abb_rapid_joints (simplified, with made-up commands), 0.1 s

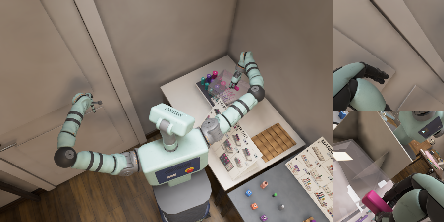R joints 66 94 -73 66 -95 133 2, 365 -533 230, -1 0 -100, -46 89 1, 13, tips 12 26 105, 18 51 105, 4 52 105. L joints 5 135 12 112 131 -58 50, 441 329 414, 0 0 -100, -100 0 0, 81, tips 13 10 103, 18 -89 104, 3 -90 105. Torso joints 276. Base. Camera -431 72 1617, 49 -9 -87, -32 -95 -8
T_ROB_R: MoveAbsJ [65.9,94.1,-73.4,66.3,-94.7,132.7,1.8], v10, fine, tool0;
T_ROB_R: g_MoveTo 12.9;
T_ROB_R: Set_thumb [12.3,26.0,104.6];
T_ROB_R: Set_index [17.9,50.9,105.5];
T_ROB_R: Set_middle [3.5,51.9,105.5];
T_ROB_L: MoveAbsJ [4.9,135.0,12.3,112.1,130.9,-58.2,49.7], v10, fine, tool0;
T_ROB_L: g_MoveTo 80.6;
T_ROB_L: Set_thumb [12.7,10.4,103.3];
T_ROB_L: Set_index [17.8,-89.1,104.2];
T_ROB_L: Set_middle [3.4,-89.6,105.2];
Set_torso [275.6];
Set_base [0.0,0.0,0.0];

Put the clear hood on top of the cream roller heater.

T_ROB_R: MoveAbsJ [66.0,90.6,-70.2,63.6,-91.1,128.4,12.4], v200, fine, tool0;
T_ROB_R: g_MoveTo 0.0;
T_ROB_R: Set_thumb [14.9,44.2,97.4];
T_ROB_R: Set_index [16.5,37.9,100.6];
T_ROB_R: Set_middle [3.2,45.4,102.3];
T_ROB_L: MoveAbsJ [5.0,134.9,12.2,112.1,130.9,-58.2,49.7], v10, fine, tool0;
